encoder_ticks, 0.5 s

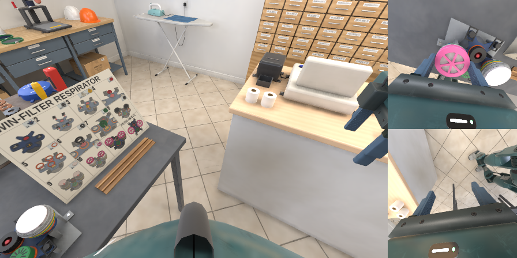R joints 83 77 -59 124 -77 111 -17, 334 -328 316, 0 1 -100, -91 41 1, 88. L joints 75 129 -105 134 -103 65 -105, 143 473 115, 0 1 -100, 93 -38 -1, 76. Torso joints 499. Base. Head 0 45. Camera 111 0 569, 71 0 -70, 0 -100 0
2997,2924,1372,3459,1174,3305,1858,88,2896,3516,858,3574,880,2782,851,76,499,0,0,2048,2048,2556

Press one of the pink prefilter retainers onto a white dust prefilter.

2997,2924,1372,3459,1174,3305,1858,88,2895,3524,873,3575,900,2790,838,66,499,0,0,2048,2048,2556
